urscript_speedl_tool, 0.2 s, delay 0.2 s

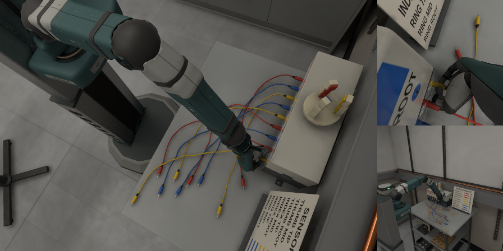R 140 908 168, 72 66 23, -40 66 -63, 1, tips 17 36 105, 18 57 107, 6 45 63. Base. Camera 945, -13 94 31, 99 13 0

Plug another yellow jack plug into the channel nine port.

speedl(in_tool([-0.011, 0.000, -0.011, 0.00, 0.00, 0.00]), a=5)
rq_move(255)
set_thumb([0.000, -0.017, 0.013])
set_index([-0.006, 0.021, 0.018])
set_middle([0.000, 0.000, 0.000])
set_base([0.000, 0.000, 0.00])
